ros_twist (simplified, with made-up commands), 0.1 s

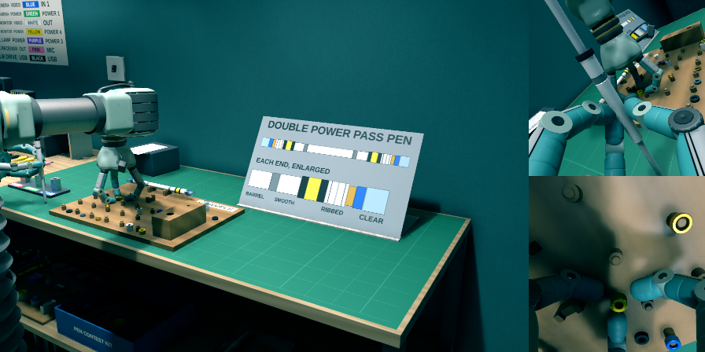R 558 -28 11, 0 0 -100, -46 89 0, 27, tips 0 -22 132, 19 11 132, -18 11 132. L 465 149 110, 54 -84 -1, -84 -54 1, 5, tips 0 16 147, 6 -5 144, -5 -6 143. Base. Camera -281 -974 446, 82 50 -29, 52 -85 0

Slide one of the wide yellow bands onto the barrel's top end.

right_twist: {linear: {x: 0.000, y: 0.000, z: 0.000}, angular: {x: 0.00, y: 0.00, z: 0.00}}
right_gripper: {position: 0.027}
right_thumb: {thumb_x: 0.000, thumb_y: 0.030, thumb_z: 0.000}
right_index: {index_x: -0.036, index_y: -0.016, index_z: 0.002}
right_middle: {middle_x: 0.017, middle_y: -0.009, middle_z: 0.009}
left_twist: {linear: {x: 0.000, y: 0.000, z: 0.000}, angular: {x: 0.00, y: 0.00, z: 0.00}}
left_gripper: {position: 0.000}
left_thumb: {thumb_x: 0.000, thumb_y: 0.000, thumb_z: 0.000}
left_index: {index_x: 0.000, index_y: 0.000, index_z: 0.000}
left_middle: {middle_x: -0.010, middle_y: -0.001, middle_z: 0.010}
cmd_vel: {linear: {x: 0.000, y: 0.000}, angular: {z: 0.00}}
